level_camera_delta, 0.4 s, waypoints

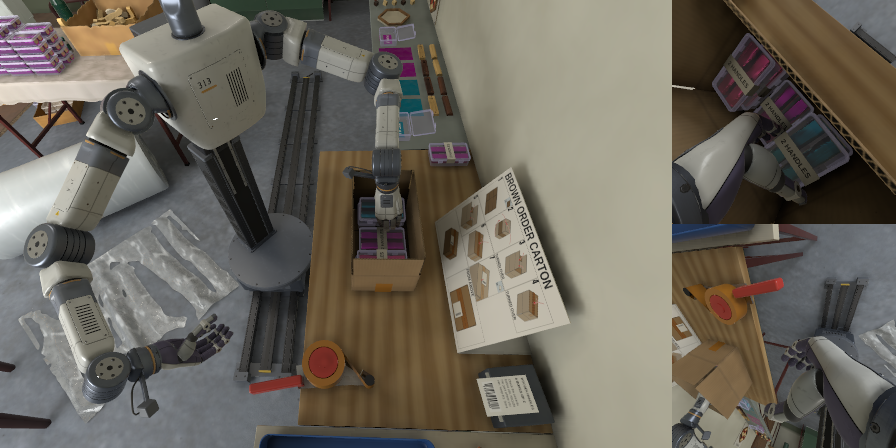R -308 747 227, 68 2 73, 8 99 -10, 70, tips 15 4 124, 21 89 125, 4 89 125, -12 90 122, -27 89 109. L 110 815 611, 14 83 54, 3 -55 83, 94, tips 15 8 124, 21 -98 126, 4 -102 125, -13 -102 122, -27 -100 105. Base. Camera 1719, -4 82 56, 100 5 0

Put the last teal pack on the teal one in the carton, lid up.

R500500500500500500499t500500500m500500500r500500500l499503499 L500471506502500500502t500500500i500496499m500500500r500500500l500499500 B500500500
